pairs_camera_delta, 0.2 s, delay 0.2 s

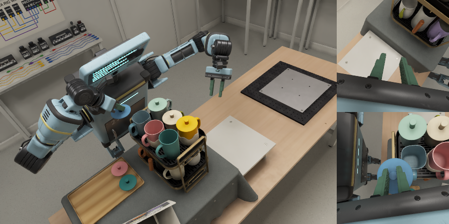R -196 -20 1009, 47 22 86, 78 36 -52, 17. L 220 -85 1165, -9 97 22, -90 -17 39, 31. Base. Camera 1237, -16 -70 -69

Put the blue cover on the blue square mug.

R: position x=+70 y=+0 z=-6 rotation rx=+0.0 ry=+0.6 rz=-0.2 grip=-17 | L: position x=+0 y=-1 z=+0 rotation rx=-0.1 ry=+0.0 rz=+0.0 | base forward=+0 left=+0 turn_left=+0.0
